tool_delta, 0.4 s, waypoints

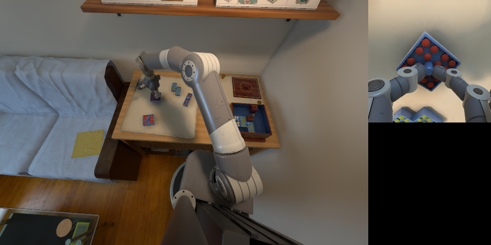R -215 719 600, -3 100 4, -61 -5 79, 7, tips 0 -17 175, 30 110 169, 0 13 178, -30 111 168. Base. Camera 788, 0 89 45, 100 0 0

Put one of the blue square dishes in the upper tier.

R447433460500500499493t500516494i500492505m500474487r500496502 B500500500
